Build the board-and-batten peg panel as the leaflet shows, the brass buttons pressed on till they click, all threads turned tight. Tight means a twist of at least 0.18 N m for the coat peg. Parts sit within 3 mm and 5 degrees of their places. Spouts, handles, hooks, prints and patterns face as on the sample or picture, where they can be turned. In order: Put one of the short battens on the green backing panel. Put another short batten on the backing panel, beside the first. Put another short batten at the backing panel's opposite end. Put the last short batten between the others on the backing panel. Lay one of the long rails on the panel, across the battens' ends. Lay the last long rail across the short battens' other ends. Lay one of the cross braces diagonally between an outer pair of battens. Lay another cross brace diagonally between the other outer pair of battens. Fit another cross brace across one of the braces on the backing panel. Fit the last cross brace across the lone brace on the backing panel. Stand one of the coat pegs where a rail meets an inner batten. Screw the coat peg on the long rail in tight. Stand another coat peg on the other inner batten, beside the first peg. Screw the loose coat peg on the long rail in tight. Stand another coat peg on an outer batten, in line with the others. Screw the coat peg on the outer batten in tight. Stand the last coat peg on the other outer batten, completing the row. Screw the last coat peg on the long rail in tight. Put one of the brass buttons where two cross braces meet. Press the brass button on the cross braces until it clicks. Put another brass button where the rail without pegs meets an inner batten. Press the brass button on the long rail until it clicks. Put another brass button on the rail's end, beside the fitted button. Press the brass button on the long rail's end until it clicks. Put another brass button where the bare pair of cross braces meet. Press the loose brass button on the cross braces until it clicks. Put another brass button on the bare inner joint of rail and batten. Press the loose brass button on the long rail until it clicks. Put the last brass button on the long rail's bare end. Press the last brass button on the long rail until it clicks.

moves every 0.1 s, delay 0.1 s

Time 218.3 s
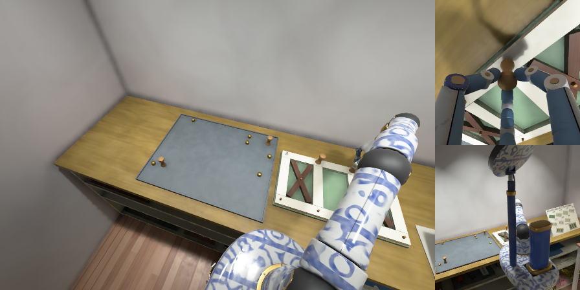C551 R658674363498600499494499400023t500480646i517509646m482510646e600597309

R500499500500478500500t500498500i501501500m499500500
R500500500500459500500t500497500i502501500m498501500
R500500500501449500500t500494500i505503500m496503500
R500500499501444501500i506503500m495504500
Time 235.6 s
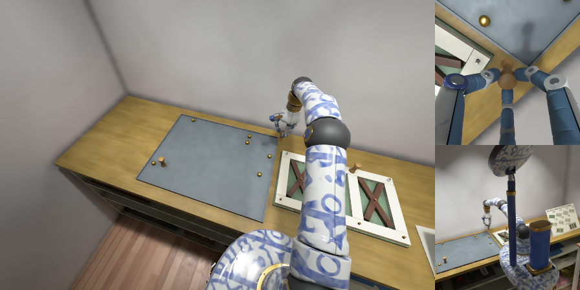C551 R581663401499600501517500599022t500481646i516509646m483509646e566585323

R535486482499473500500
R535489483500473500500
R535491482500473500500
R535492482499472500500
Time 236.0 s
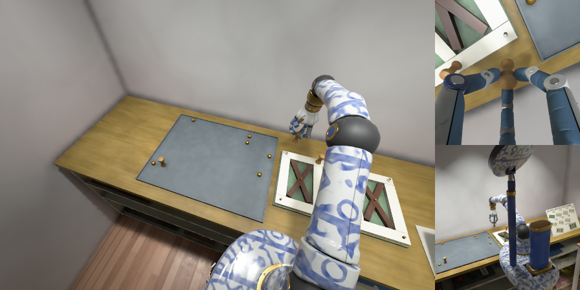C551 R596657394500600501476499597022t500481646i516509646m483509646e574578317

R536494483499472499500
R536494483500473499500
R535495482500473500500
R535496482500473500500
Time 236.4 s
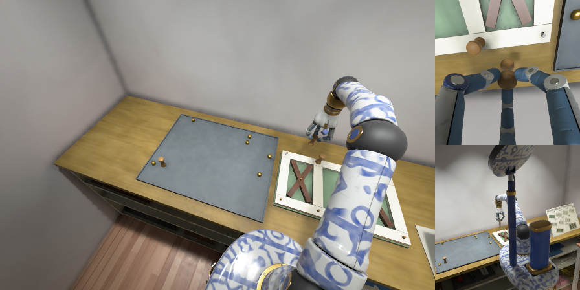C551 R611655386500600500440500580022t500481646i516509646m483509646e583576312

R535497482500473500500i489492494m512494494
R535498482500473500500
R535499483500473500500
R535499483500472499500
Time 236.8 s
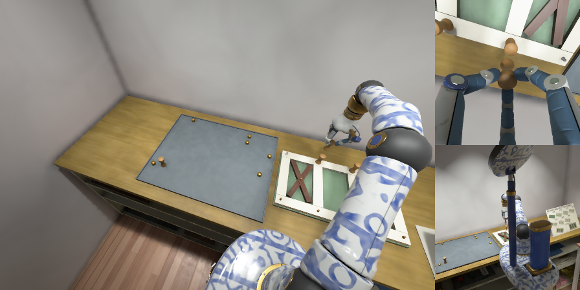C551 R624654380500600501416499554022t500481646i517509646m484510646e591576307

R535499482500472499500
R535500482500473500500
R535502482500473500500
R535502483500473500500
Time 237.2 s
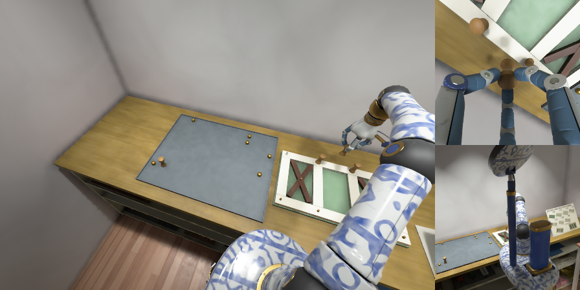C551 R639653372500600501401500517022t500481646i517509646m484510646e599580302

R533502484500474500500
R531504484500475500500
R526506487500479500500
R519506490500485499500
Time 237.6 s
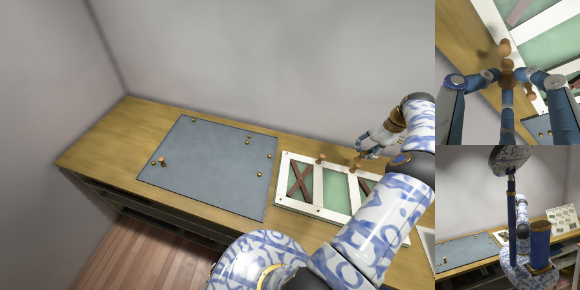C551 R655655364499600501403499474022t500481646i517509646m484510646e605587300

R510504495500492499500
hold
hold
hold
hold
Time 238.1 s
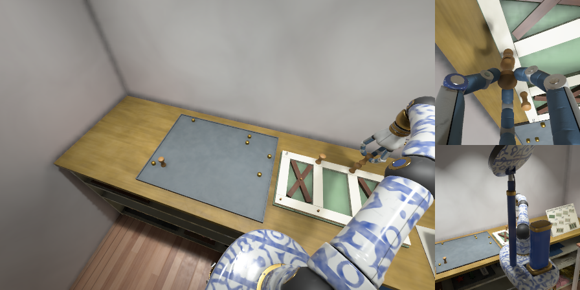C551 R659657363499600501407500464022t500481646i517509646m484510646e607591299

hold
R500499501
hold
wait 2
Ri488493494m511493495 B500497500
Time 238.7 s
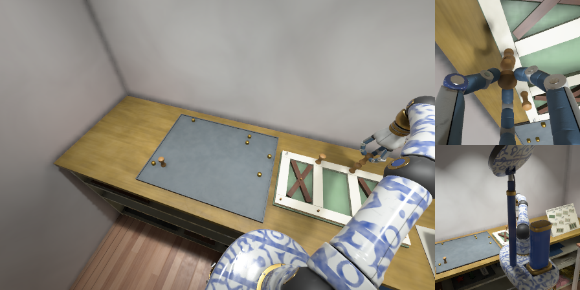C551 R659656363499600501406500465022t500481646i517509646m484510646e607591300

B500489500
B500477500
B500466500
B499458501
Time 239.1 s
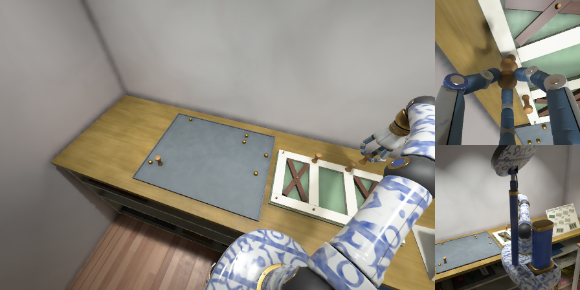C551 R659656363500600501406500465022t500481646i516509646m483509646e606591300

B499454501
B500453501
B500455500
B500462500
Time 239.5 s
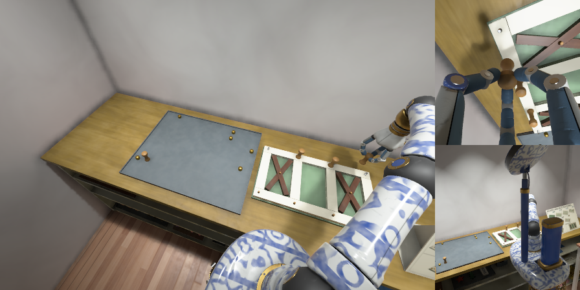C551 R658656363499600501406500465022t500481646i516509646m483509646e605591301

B500471500
B500483500
hold
hold
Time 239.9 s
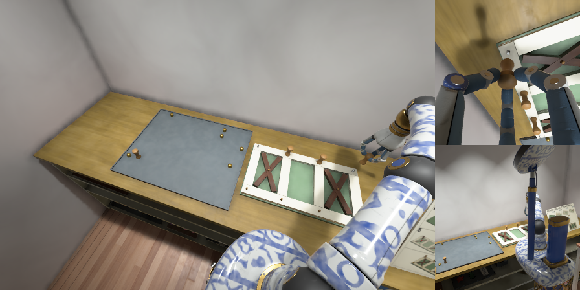C551 R658657363499600501406499465022t500481646i516509646m483509646e607591300

hold
hold
hold
hold
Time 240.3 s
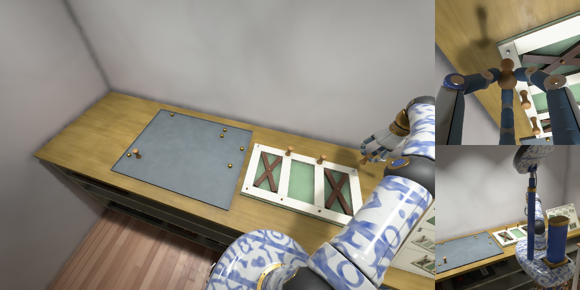C551 R659656363499600501406500465022t500481646i516509646m483509646e607591300

R500508499
R501516499500500501500
R501521499
R500522499
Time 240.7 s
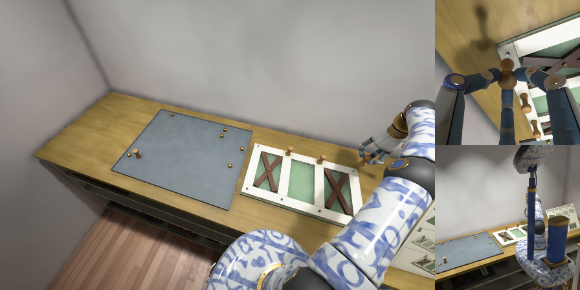C551 R659660363499600501406499465022t500481646i516509646m483509646e608592300

R500515499
R500507500
hold
hold
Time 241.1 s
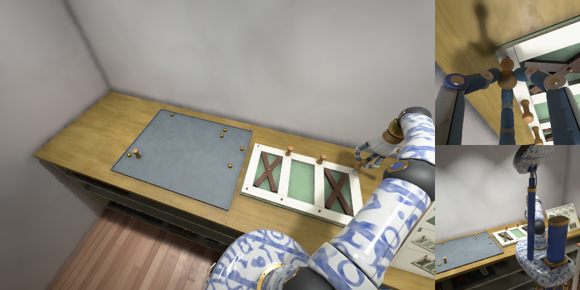C551 R659666362498600501406499465022t500481646i516509646m483509646e609594299

R500500500
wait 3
R500501500
R500503500i489492494
R500505500
R500506500
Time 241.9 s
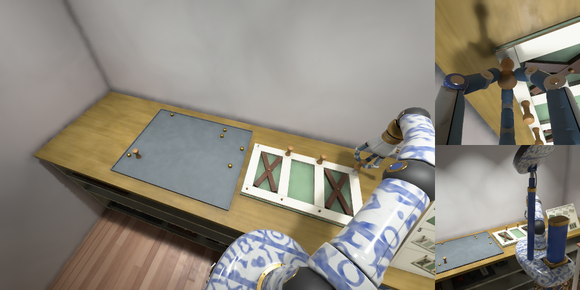C551 R659667363498600501406499465022t500481646i517509646m483509646e609595299

R500506500
R500505500
R500505500
R500505499
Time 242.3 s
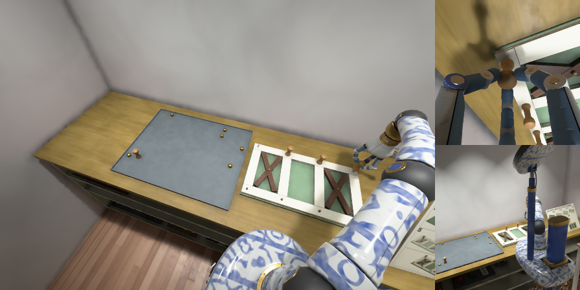C551 R659670363498600501406499465022t500481646i517509646m483509646e609596300

R500505500
R500505500
R500506500
R500505499
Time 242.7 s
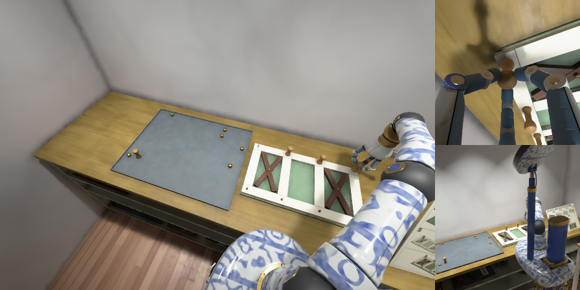C551 R659672363498600501406499465022t500481646i517509646m483509646e609597300

hold
R500500500
hold
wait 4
R500500500499523500500
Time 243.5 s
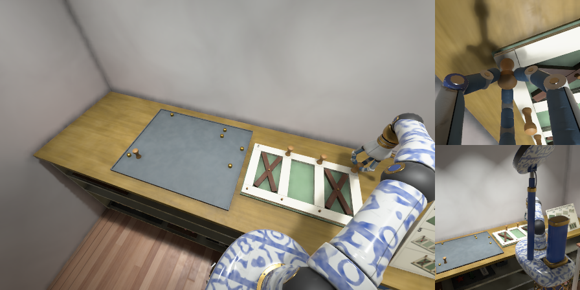C551 R659673363498600501406499465022t500481646i517509646m483509646e610597300

R500500500499546500500t500512494i485490492m516491491
R500500499499555500500t500513494i484490491m517490491
R500500499500556500500
R500500499499557500500
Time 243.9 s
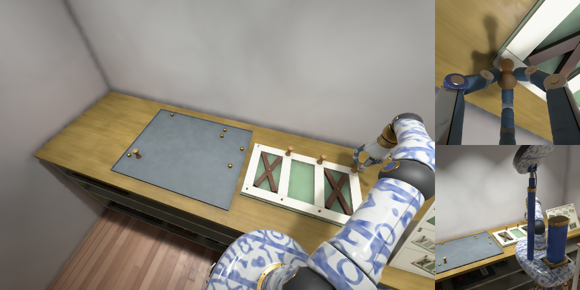C551 R659673363499600500404499527022t500481646i517509646m484509646e608596301

R500500499499557501500
R500500499499557501500
R500500499499557500500
R500500499499557500500
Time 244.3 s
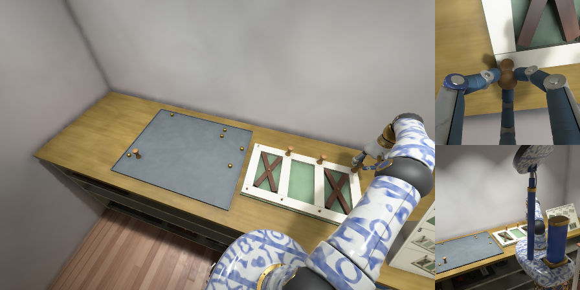C551 R659673363498600500455499589022t500481645i517509646m484510646e607596302

R500499499500557500500
R500500499500556500500
R499500500499556500500
R500499500499556501500i483490491m515489491
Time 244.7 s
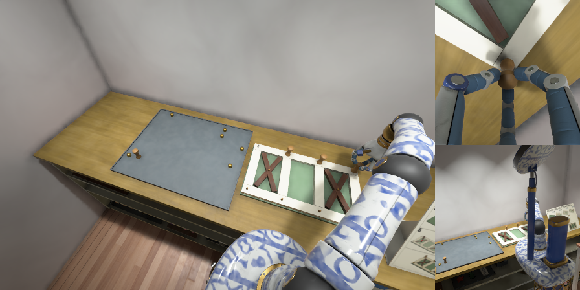C551 R659673362499600501527500596022t500481645i517509646m485510646e605595304

R500500500499557501500
R499500500499557500500
R499499500499557500500
R499499500500556500500
